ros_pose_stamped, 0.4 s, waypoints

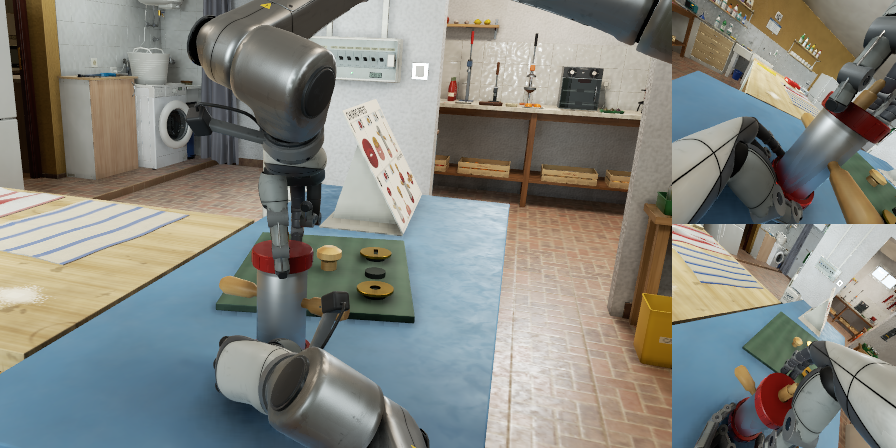R 588 -137 152, -1 1 -100, 15 -99 -1, 84, tips 10 0 134, 26 101 135, 7 101 136, -11 44 71. L 591 -121 26, -3 -92 -39, -100 1 4, 45, tips 12 -8 134, 17 -90 136, 7 -48 67, -11 -47 60. Base. Camera 394 512 381, 19 -94 -27, -98 -21 4
right_pose: {position: {x: 0.5880, y: -0.1374, z: 0.1520}, orientation: {x: -0.997, y: -0.078, z: 0.003, w: 0.005}}
right_gripper: {position: 0.0842}
right_thumb: {thumb_x: 0.0104, thumb_y: 0.0004, thumb_z: 0.1338}
right_index: {index_x: 0.0260, index_y: 0.1006, index_z: 0.1355}
right_middle: {middle_x: 0.0070, middle_y: 0.1011, middle_z: 0.1355}
right_ring: {ring_x: -0.0107, ring_y: 0.0437, ring_z: 0.0710}
left_pose: {position: {x: 0.5911, y: -0.1214, z: 0.0258}, orientation: {x: 0.593, y: -0.584, z: 0.377, w: 0.406}}
left_gripper: {position: 0.0448}
left_thumb: {thumb_x: 0.0117, thumb_y: -0.0084, thumb_z: 0.1340}
left_index: {index_x: 0.0165, index_y: -0.0903, index_z: 0.1356}
left_middle: {middle_x: 0.0067, middle_y: -0.0484, middle_z: 0.0674}
left_ring: {ring_x: -0.0109, ring_y: -0.0470, ring_z: 0.0601}
base: {forward: 0.0000, left: 0.0000, turn_left: 0.000}

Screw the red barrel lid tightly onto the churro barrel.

right_pose: {position: {x: 0.5884, y: -0.1377, z: 0.1527}, orientation: {x: -0.876, y: -0.483, z: 0.002, w: 0.002}}
right_gripper: {position: 0.0847}
right_thumb: {thumb_x: 0.0102, thumb_y: 0.0005, thumb_z: 0.1338}
right_index: {index_x: 0.0260, index_y: 0.1004, index_z: 0.1354}
right_middle: {middle_x: 0.0070, middle_y: 0.1012, middle_z: 0.1356}
right_ring: {ring_x: -0.0107, ring_y: 0.0437, ring_z: 0.0711}
left_pose: {position: {x: 0.5912, y: -0.1213, z: 0.0257}, orientation: {x: 0.594, y: -0.584, z: 0.377, w: 0.406}}
left_gripper: {position: 0.0301}
left_thumb: {thumb_x: 0.0127, thumb_y: -0.0316, thumb_z: 0.1320}
left_index: {index_x: 0.0176, index_y: -0.0682, index_z: 0.1326}
left_middle: {middle_x: 0.0067, middle_y: -0.0483, middle_z: 0.0677}
left_ring: {ring_x: -0.0109, ring_y: -0.0464, ring_z: 0.0602}
base: {forward: 0.0000, left: 0.0001, turn_left: 0.000}
